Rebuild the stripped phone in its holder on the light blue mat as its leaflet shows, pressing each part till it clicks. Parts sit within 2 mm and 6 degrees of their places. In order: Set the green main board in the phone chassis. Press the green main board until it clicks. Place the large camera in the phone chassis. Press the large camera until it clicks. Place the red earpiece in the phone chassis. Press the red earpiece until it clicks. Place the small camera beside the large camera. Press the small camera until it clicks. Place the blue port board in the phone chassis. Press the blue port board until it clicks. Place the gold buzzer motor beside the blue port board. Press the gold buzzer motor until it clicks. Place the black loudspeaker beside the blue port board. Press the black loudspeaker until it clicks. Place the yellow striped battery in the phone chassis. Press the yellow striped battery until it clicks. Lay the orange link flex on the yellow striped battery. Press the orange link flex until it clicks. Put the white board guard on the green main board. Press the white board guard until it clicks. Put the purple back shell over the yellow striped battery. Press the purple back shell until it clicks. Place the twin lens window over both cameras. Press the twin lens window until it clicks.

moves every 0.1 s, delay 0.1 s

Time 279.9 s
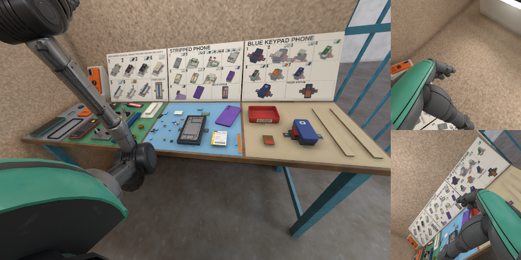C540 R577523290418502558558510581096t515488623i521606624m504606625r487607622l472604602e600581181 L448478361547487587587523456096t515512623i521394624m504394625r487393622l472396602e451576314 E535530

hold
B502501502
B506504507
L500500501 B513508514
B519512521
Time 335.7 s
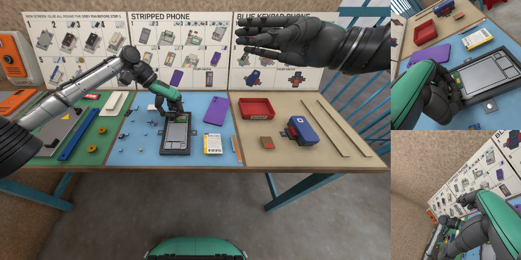C550 R527519324400502501501510599096t515488623i521606624m504606625r487607622l472604602e608577247 L481592341500597476400499495000t518460606i519450607m506456566r490460559l479461553e413551285 E500538

L500499501m500499498r499499499l500499499
Lr499499499l500499499
L496496500501500500500t501496498i501503498m500499498r500499498l500499499
L492494499503500501500t500499500i500501500m500499500r500498499
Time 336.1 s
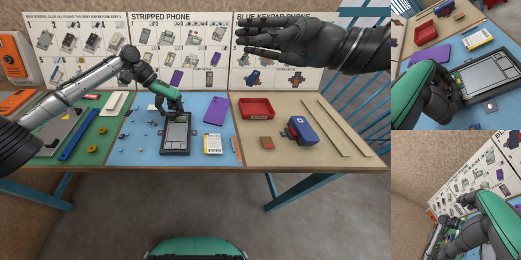C550 R527520324400502501501510599096t515488623i521606624m504606625r487607622l472604602e608577247 L481592341500597476400499495000t518460606i519450607m506456563r490459557l478459552e413551285 E500538

L486494499506501502500m500500503r500499501l500500501e485493493
L482496498509502502500t500499499i500501499m500501504r500500503l501501502
L477500498513503503500m500501504r500501503l501501503
L474504497515504503500r500501502
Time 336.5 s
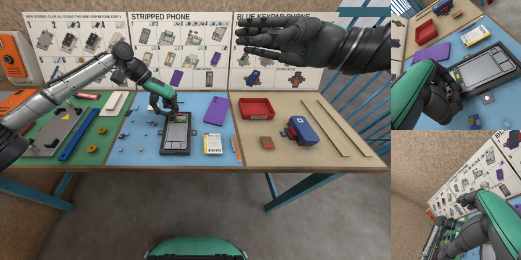C550 R527520324400502501501510599096t515488623i521606624m504606625r487607622l472604602e608577247 L476590342498599484400497496000t517461606i519449608m506456565r490458558l478459552e408549282 E500538

L475509498513503503500
L480512498510502502500m500500501r500500501
L487513499506502501500
L493512500
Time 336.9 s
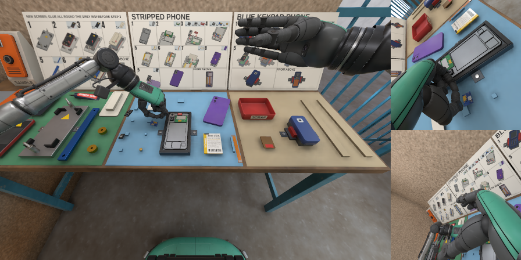C550 R527519324400502501501510599096t515488623i521606624m504606625r487607622l472604602e608577247 L465594341493600504400493500000t517461606i519449607m506456567r490458560l479460554e398550274 E500538

hold
L500502500
hold
hold
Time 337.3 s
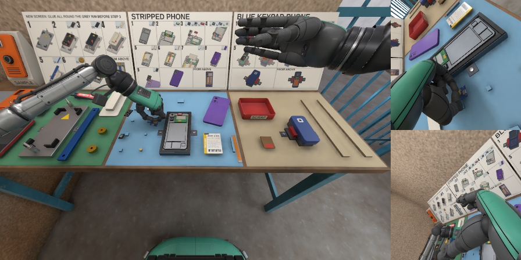C550 R527519324400502501501510599096t515488623i521606624m504606625r487607622l472604602e608577247 L464596342493600505400493501000t517461606i519449607m506456568r490458560l479460554e398550274 E500538

L500503500500499501500
L500506500
L500506500
L500505500
hold
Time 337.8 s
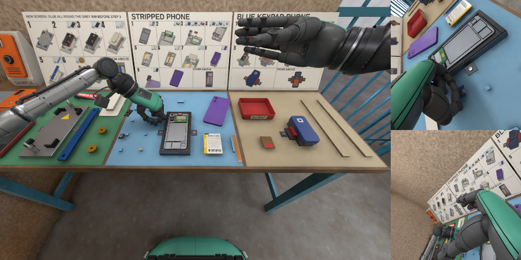C550 R527519324400502501501510599096t515488623i521606624m504606625r487607622l472604602e608577247 L464598342492600504400492500000t517461606i519449607m506456568r490458560l479460554e398551274 E500538

hold
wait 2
L500500500
L500501499
L499501498
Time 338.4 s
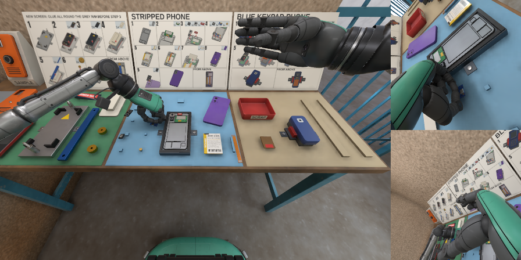C550 R527519324400502501501510599096t515488623i521606624m504606625r487607622l472604602e608577247 L464599342492600505400492500000t517461606i519449607m506456568r490458560l479460554e398551274 E500538

L497501496
L496500495
L496500495
L497501495t501497500i501503499l500500501
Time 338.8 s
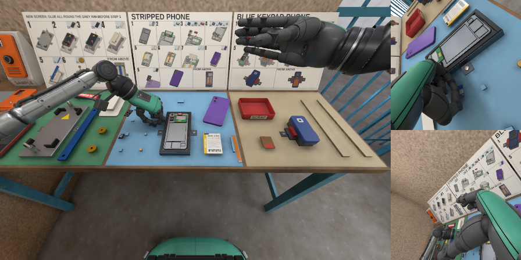C550 R527519324400502501501510599096t515488623i521606624m504606625r487607622l472604602e608577247 L463599340492600505400492500000t517460605i519449607m506456568r490458560l479460554e396551272 E500538

L498501495m500500499r500500499l500500499
Lt501496499i501504499m500499498r500500498l500499499
L499500498i500504498m500500497r500499497l500499498
Lt501495497i500505497m500500497l500499498
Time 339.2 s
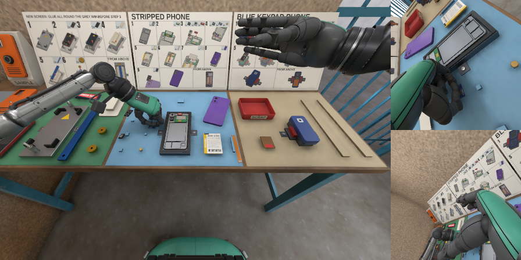C550 R527519324400502501501510599096t515488623i521606624m504606625r487607622l472604602e608577247 L462599339492600505400492500000t518460606i520449607m506456566r490458559l478459554e395551271 E500538

Lt501494497m500499498r500499498l500499498
Li501505497m500499498
L500496500t501496498i501504498m500499498r499499498l500499498
L500492500t500499499i500501499m500500499r499500500l501500500
L500486500m500501502r500501502l501501502
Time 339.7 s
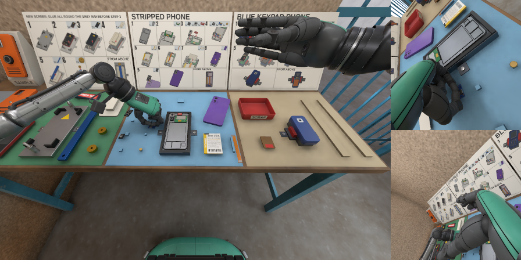C550 R527519324400502501501510599096t515488623i521606624m504606625r487607622l472604602e608577247 L462598338492600504400492500000t518460606i520449607m507455562r490457556l478458551e395551271 E500538

L500483500t500499499i500501499m500501504r500501503
L500486500m500501504r500501503l500501502
Lm500500503l500501502
hold
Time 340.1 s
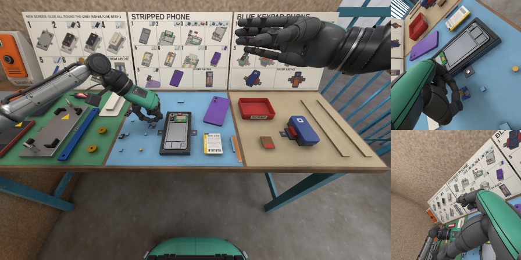C550 R527519324400502501501510599096t515488623i521606624m504606625r487607622l472604602e608577247 L462593339492600505400492500000t517460606i519449607m507456566r490458559l478459553e395549272 E500538

hold
L500500499499501499500t500499499i500500499m500500501r500500501
L499501497498502497500t500502500i500496500m500500502r500500502l501500502
L498505496497504496500t500506501i499492501m500499504r500502504l500500502
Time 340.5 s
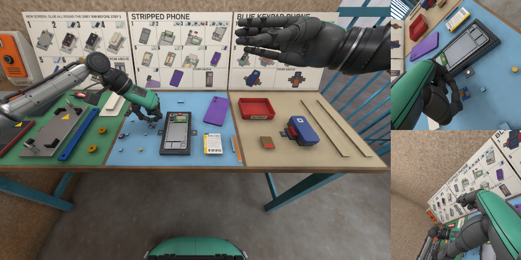C550 R527519324400502501501510599096t515488623i521606624m504606625r487607622l472604602e608577247 L462593338493600504400493501000t517461606i519448607m507456568r490459560l478460555e395550272 E500538

L498510496497504495500t500507501i499491501
L499511497m500500502r500501503l500500502
L499510498499501499500t500502500m500500502r500500502
L499506499
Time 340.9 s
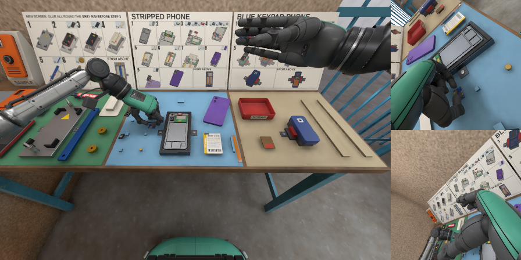C550 R527520324400502501501510599096t515488623i521606624m504606625r487607622l472604602e608577247 L462597337499600500400499505005t517467606i518439608m507456571r490460565l478460557e395552271 E500538

Lm500501503l501500501
hold
Lt500499500i500501500
Ll500501501
L500501500
L500503499
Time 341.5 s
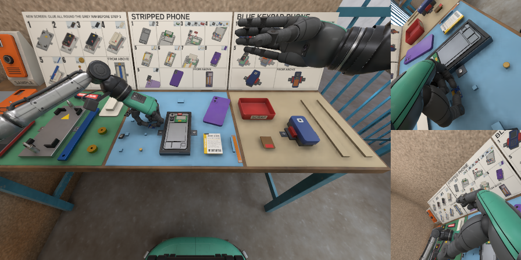C550 R527519324400502501501510599096t515488623i521606624m504606625r487607622l472604602e608577247 L462598336498600500400498506004t517467606i518439608m507457575r490460566l479460559e395552270 E500538

L500504499
L500503500
L500502500
L501502500
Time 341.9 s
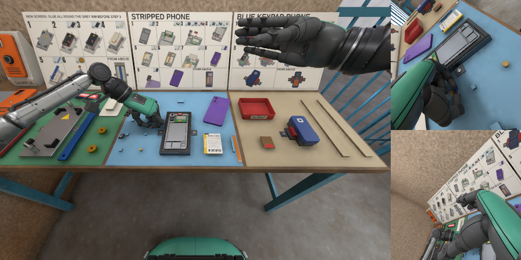C550 R527519324400502501501510599096t515488623i521606624m504606625r487607622l472604602e608577247 L462599336498600500400498506003t517466606i518439608m507457575r490460566l478461559e395553270 E500538

hold
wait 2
Lt500499500i500503500
Lt500496500i500505500
hold
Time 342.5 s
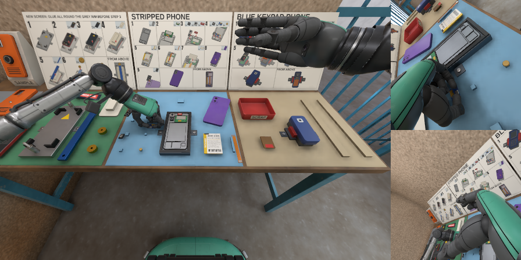C550 R527519324400502501501510599096t515488623i521606624m504606625r487607622l472604602e608577247 L462600336499600500400499506002t517466606i518441608m507457575r490460566l478461559e395553270 E500538

Lt500501500i500505500
Li500505500
Lt500500499i500501499m500500499
Lt501495497i501501498m500500497r500499498l501499498
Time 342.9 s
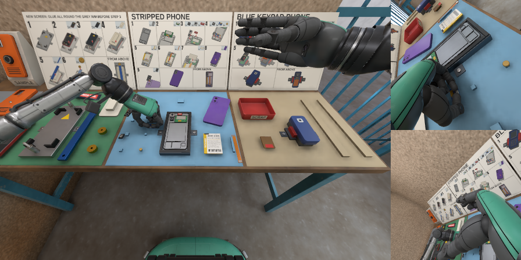C550 R527519324400502501501510599096t515488623i521606624m504606625r487607622l472604602e608577247 L462600336499600500400499506000t517466607i519446608m507457575r490460566l478461559e395553270 E500538

Li501501498r500500497
Lt501495498i501504498m500500497r500500497l501500497
Lm500500497r500500497l500500498
Lm500500497r500500497l500500498
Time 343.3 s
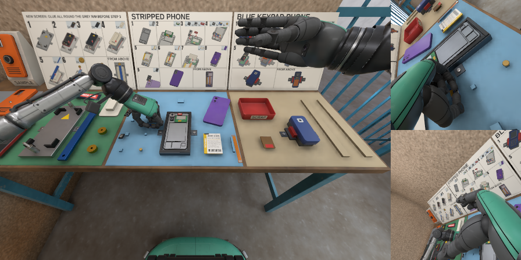C550 R527519324400502501501510599096t515488623i521606624m504606625r487607622l472604602e608577247 L462600336498600500400498506000t518465606i519445607m507457571r490460563l479460557e395553270 E500538

Lm500500497r500500497l500500498
Lm500500497r500500497l501499498
hold
L500497499m500500497r500499498l500499498
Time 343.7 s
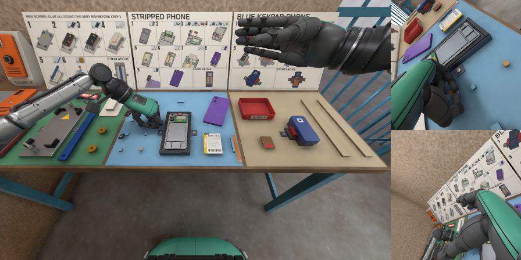C550 R527519324400502501501510599096t515488623i521606624m504606625r487607622l472604602e608577247 L462600336498600500400498506000t518465606i519445607m507456567r490460559l479460554e395553270 E500538

L501493498
L504487496
L508482492m500499498r500499499l500499498
L516481484
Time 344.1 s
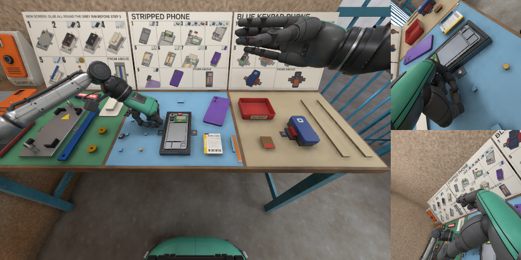C550 R527519324400502501501510599096t515488623i521606624m504606625r487607622l472604602e608577247 L463596335499600500400499506000t518465606i519445608m507456565r490459558l478459552e395552270 E500538

L523482477500499500500
L529486472m500499499r499499499e495495497
L531491470499498500500
L531497469
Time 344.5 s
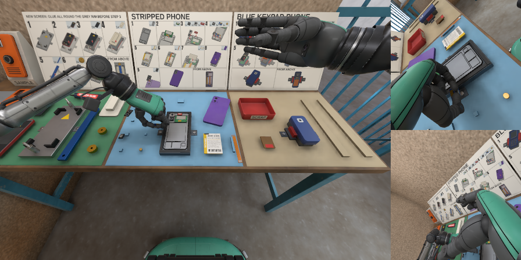C550 R527519324400502501501510599096t515488623i521606624m504606625r487607622l472604602e608577247 L471590327499600501400499505000t518465606i519445608m507455563r490458557l478458551e393550269 E500538

L530500471500499499500
L525504476500499499500
L519506481
L511507488
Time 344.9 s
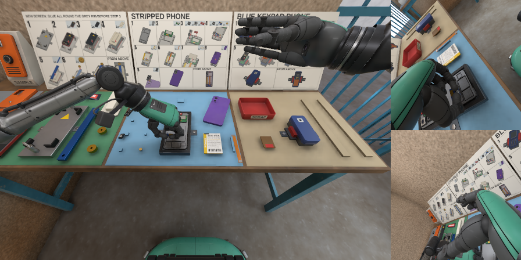C550 R527519324400502501501510599096t515488623i521606624m504606625r487607622l472604602e608577247 L484590315499600500400499503000t518465606i519445608m507455562r490458556l478458551e394552269 E500538

L506506494
L502504498
hold
hold
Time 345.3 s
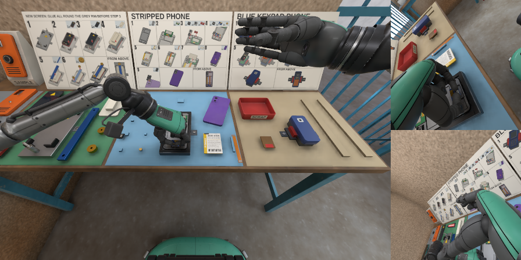C550 R527519324400502501501510599096t515488623i521606624m504606625r487607622l472604602e608576247 L486592312499600500400499503000t518465606i519445608m507455562r490458556l478458551e394552269 E500538

hold
L501502500500498500500
L501504500500496500500
L501504499
L500503500
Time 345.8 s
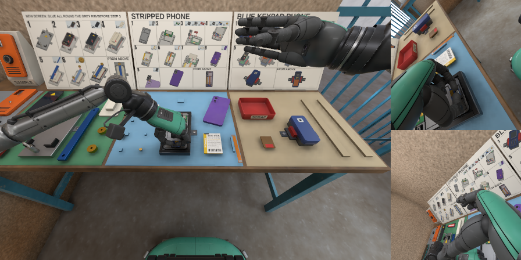C550 R527519324400502501501510599096t515488623i521606624m504606625r487607622l472604602e608576247 L487593312499600500400499500000t518465606i519445608m507455562r490458556l478458551e394553269 E500538

L500503500
hold
hold
Lt500497499i500503499r500499500
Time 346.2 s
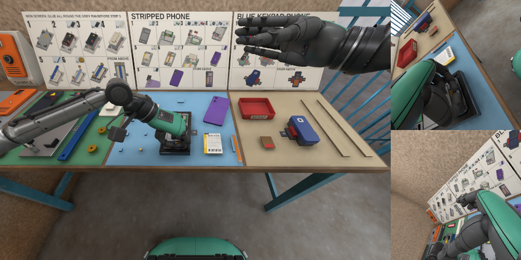C550 R527519324400502501501510599096t515488623i521606624m504606625r487607622l472604602e608577247 L487594312499600500400499499000t518465606i519445607m507455562r490458556l478458551e394553269 E500538

Lt500499500i500501500
Lt500501500i500499500r500501500
Li500498500r500501500
L499498500t500503500i500497500
L499496500
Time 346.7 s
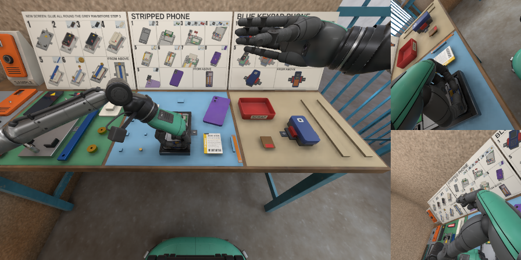C550 R527519324400502501501510599096t515488623i521606624m504606625r487607622l472604602e608577247 L487594312499600500400499499001t518465606i519444607m507455562r490458556l478458551e394553269 E500538

L500495500i500497500m500501502r500500502l500501501
L500496500t500499500i499497500m500502507r500500504l500502504
Lt500499500m500502507r500501503l501503504
Lm500501507r500501506l501501505
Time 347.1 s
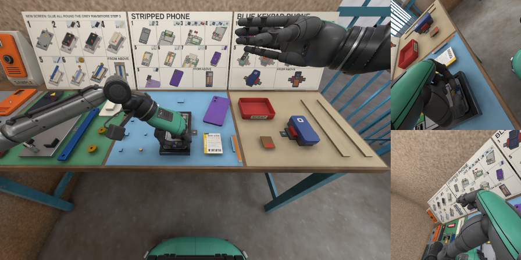C550 R527519324400502501501510599096t515488623i521606624m504606625r487607622l472604602e608576247 L487593312499600500400499499004t518467606i519440608m507456567r490459559l478460553e394553269 E500538

Lm499500505
Lr500500504l500500503
L501500500499500500500t500498500i500503500m500499503r500500503l500500503
L502500503493500500500t500495500i500505500
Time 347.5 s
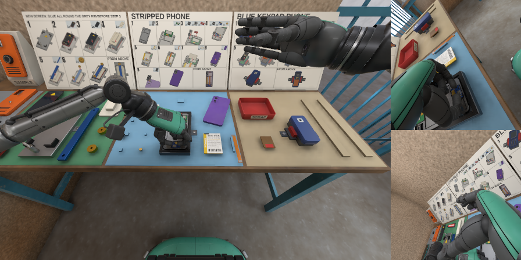C550 R527519324400502501501510599096t515488623i521606624m504606625r487607622l472604602e608576247 L487593312499600500400499499003t518466606i518440608m506457573r490460565l478461558e394553269 E500538

L503500506487501499500
L503500507484501499500i501505500
L502500504485500500500i501505500
L501503502490500500500t500499500i501505500
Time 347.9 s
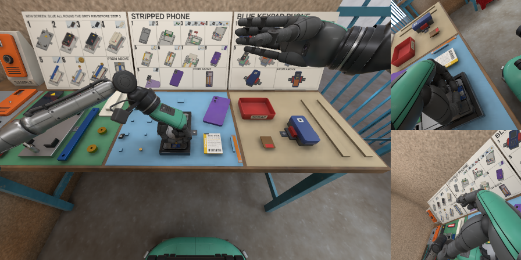C550 R527519324400502501501510599096t515488623i521606624m504606625r487607622l472604602e608576247 L488593314500598480400500500000t518462606i519446608m507456575r490460566l478461560e399554274 E500538

L500506500t500498500e502499502
L499508499t500497500
L499507500t500496500
L500510500
